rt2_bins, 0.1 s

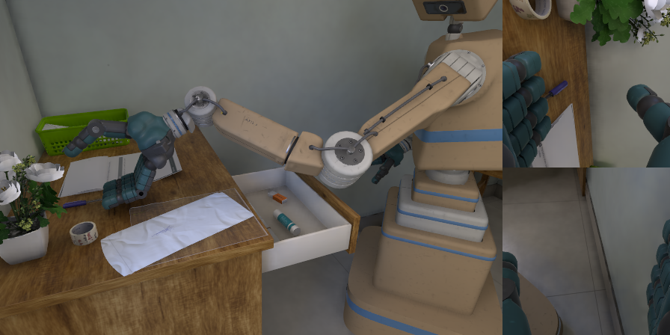R 277 -261 479, 71 50 -50, 60 -80 4, 156, tips 0 -96 181, 43 93 184, 14 93 184, -14 93 184, -43 93 184. L 744 743 838, 61 68 -41, 33 25 91, 95, tips 0 62 180, 43 -59 183, 14 -59 183, -14 -59 183, -43 -59 183. Camera 182 1156 1137, 39 -81 -44, -91 -42 -2

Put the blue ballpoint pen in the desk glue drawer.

0 128 128 128 128 128 128 0 128 128 128 128 128 128 128 128 128 128 128 128 128 128 128 129 129 128 128 128 128 99 128 128 128 128 128 128 128 128 128 128 128 128 128 128 128
